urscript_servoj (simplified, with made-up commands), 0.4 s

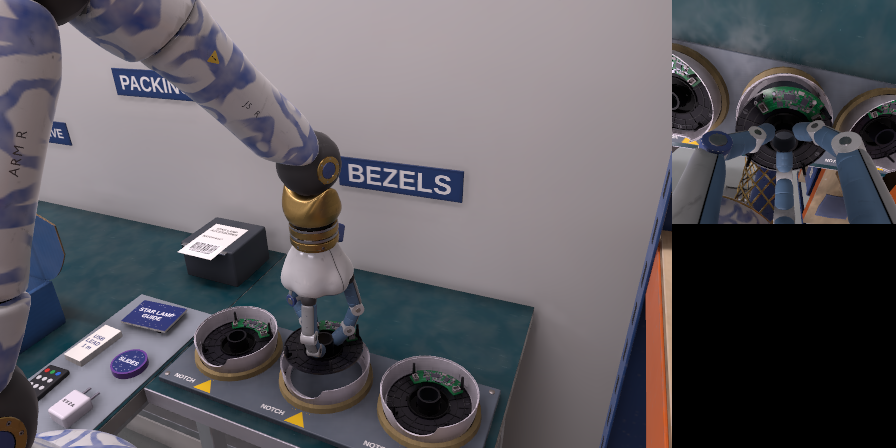R joints 31 22 -16 119 9 40 87, 338 -269 83, -1 1 -100, -76 -66 0, 21, tips 0 -19 146, 17 9 146, -16 10 146. Torso joints 501. Base. Camera -236 -281 557, 88 -3 -47, -6 -100 -6
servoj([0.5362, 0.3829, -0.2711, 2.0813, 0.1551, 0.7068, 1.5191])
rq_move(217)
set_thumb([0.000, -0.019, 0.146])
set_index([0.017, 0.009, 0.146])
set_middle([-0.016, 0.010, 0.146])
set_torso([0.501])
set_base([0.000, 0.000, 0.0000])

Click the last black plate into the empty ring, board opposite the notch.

servoj([0.5382, 0.3967, -0.2687, 2.0813, 0.1599, 0.6920, 1.5154])
rq_move(244)
set_thumb([0.000, 0.003, 0.135])
set_index([-0.011, -0.007, 0.127])
set_middle([0.010, -0.006, 0.129])
set_base([0.000, 0.000, 0.0003])
